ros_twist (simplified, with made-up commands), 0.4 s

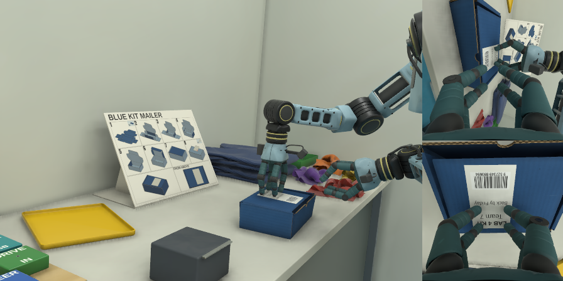R 456 -12 88, 1 0 -100, -3 100 0, 36, tips 19 -26 131, 19 26 131, -19 29 133, -19 -26 132. L 300 -18 129, 91 2 -41, 41 1 91, 17, tips 18 17 131, 19 -17 131, -19 -17 131, -19 17 132. Base. Camera 55 1121 392, 47 -87 -15, -87 -48 6

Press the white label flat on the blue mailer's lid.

right_twist: {linear: {x: -0.034, y: 0.000, z: -0.029}, angular: {x: 0.00, y: 0.00, z: 0.00}}
right_gripper: {position: 0.035}
right_thumb: {thumb_x: 0.000, thumb_y: 0.000, thumb_z: 0.000}
right_index: {index_x: 0.000, index_y: 0.000, index_z: 0.000}
right_middle: {middle_x: 0.000, middle_y: -0.007, middle_z: -0.005}
right_ring: {ring_x: 0.000, ring_y: 0.001, ring_z: -0.004}
left_twist: {linear: {x: -0.002, y: 0.000, z: 0.001}, angular: {x: 0.00, y: 0.00, z: 0.00}}
left_gripper: {position: 0.017}
left_thumb: {thumb_x: 0.000, thumb_y: 0.000, thumb_z: 0.000}
left_index: {index_x: 0.000, index_y: 0.000, index_z: 0.000}
left_middle: {middle_x: 0.000, middle_y: 0.000, middle_z: 0.000}
left_ring: {ring_x: 0.000, ring_y: 0.000, ring_z: 0.000}
cmd_vel: {linear: {x: 0.000, y: 0.000}, angular: {z: 0.000}}
